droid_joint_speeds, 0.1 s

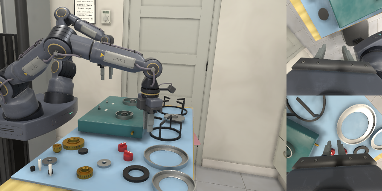R joints 4 57 18 52 -35 77 -23, 636 -203 954, -1 0 -100, 62 -79 -1, 19. L joints -24 -13 -34 125 -30 66 -25, 276 328 1030, 0 -1 -100, -47 -88 1, 54. Torso joints 531. Base. Camera 763 -989 1274, -18 95 -24, 98 20 5

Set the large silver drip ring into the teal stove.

[-0.02, 0.43, -0.01, -0.47, -0.04, -0.02, -0.33, 0.82, 0.00, 0.00, 0.00, 0.00, 0.00, 0.00, 0.00, 0.51, 0.000, 0.000, 0.000, 0.00]
